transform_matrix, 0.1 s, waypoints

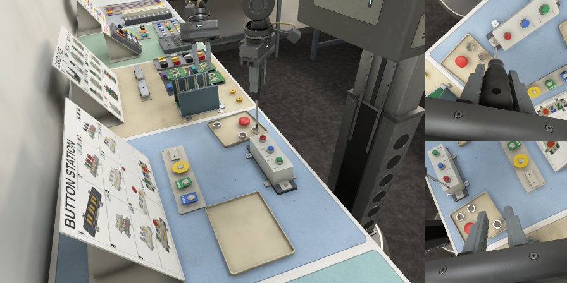R 432 -206 237, 19 52 -83, 94 -34 0, 24. L 345 -38 226, 0 0 -100, 82 57 0, 33. Base. Camera 717 589 617, -27 -73 -62, -91 40 -8
right matrix: 0.285 0.939 0.192 0.432 0.781 -0.344 0.521 -0.206 0.555 0.001 -0.832 0.237; gripper: 0.024
left matrix: -0.574 0.819 0.000 0.345 0.819 0.574 0.002 -0.038 0.001 0.001 -1.000 0.226; gripper: 0.033
base: 0.000 0.000 0.000

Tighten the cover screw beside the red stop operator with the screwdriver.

right matrix: 0.284 0.939 0.194 0.431 0.780 -0.344 0.522 -0.206 0.557 0.003 -0.830 0.236
left matrix: -0.639 0.769 0.000 0.345 0.769 0.639 -0.008 -0.043 -0.006 -0.005 -1.000 0.182; gripper: 0.000
